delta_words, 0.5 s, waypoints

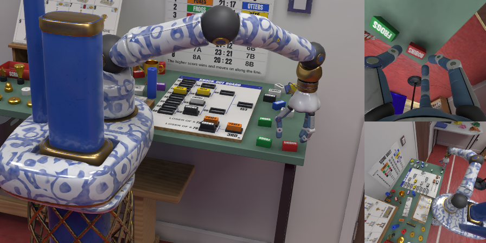R 381 713 1443, 0 100 0, 99 0 -12, 45, tips 0 -60 147, 14 8 147, -14 8 147. Base. Camera 764, 2 43 90, 100 -4 0

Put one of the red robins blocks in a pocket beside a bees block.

R right 1 down 23 away 1 ccw 1 open 1t500500500i500500500m500500500 B500500500
